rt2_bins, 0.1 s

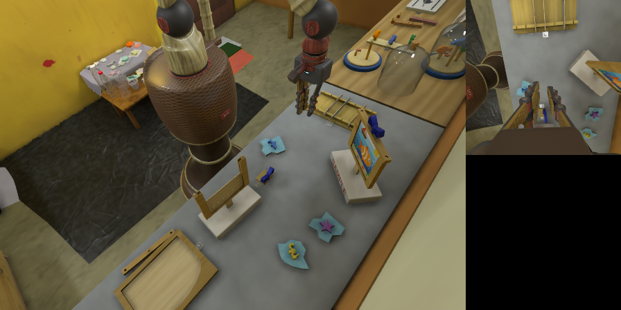R 567 45 994, -1 -1 -100, 100 -7 -1, 18. Base. Camera 853 -519 1577, -48 38 -79, 74 66 -13

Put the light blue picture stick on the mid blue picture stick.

0 130 146 121 127 128 129 220 128 128 128
